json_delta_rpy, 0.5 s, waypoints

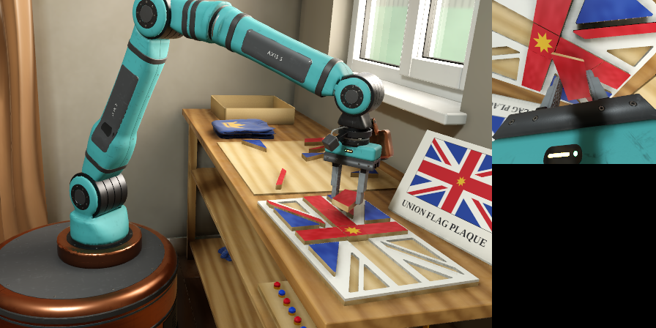R 336 -744 821, 0 0 -100, -34 94 0, 46. Camera -480 -1409 1202, 59 75 -30, 79 -61 5

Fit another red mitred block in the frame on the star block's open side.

{"arm": {"position": {"x": -59.8, "y": -108.1, "z": -8.2}, "rotation": {"roll": 0.1, "pitch": 0.3, "yaw": 38.0}, "grip": 0.32}}
